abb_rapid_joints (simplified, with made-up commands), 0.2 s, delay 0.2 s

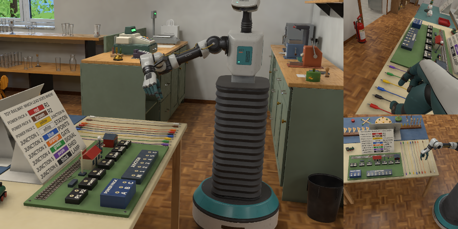R joints 17 65 103 81 -65 20, 505 -412 949, 1 43 -90, 100 -1 1, 21, tips 15 22 124, 16 72 125, 6 43 74, -10 40 66, -21 39 59. Torso joints 293. Base. Camera 2499 29 1416, -95 -18 -26, -19 98 2
MoveAbsJ [16.8,65.2,103.0,81.1,-65.1,20.3], v10, fine, tool0;
g_MoveTo 20.6;
Set_thumb [15.2,21.8,124.1];
Set_index [15.7,71.5,125.2];
Set_middle [6.0,43.3,73.9];
Set_ring [-10.1,40.1,65.6];
Set_little [-21.1,39.1,59.1];
Set_torso [293.4];
Set_base [0.0,0.0,0.0];

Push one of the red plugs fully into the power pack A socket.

MoveAbsJ [15.2,64.8,102.9,80.1,-64.1,19.6], v40, fine, tool0;
g_MoveTo 12.3;
Set_thumb [14.9,28.4,124.4];
Set_index [15.3,65.6,125.6];
Set_middle [6.0,43.5,74.0];
Set_ring [-9.7,40.3,66.2];
Set_little [-20.5,39.1,59.6];
Set_base [0.0,-0.1,0.0];
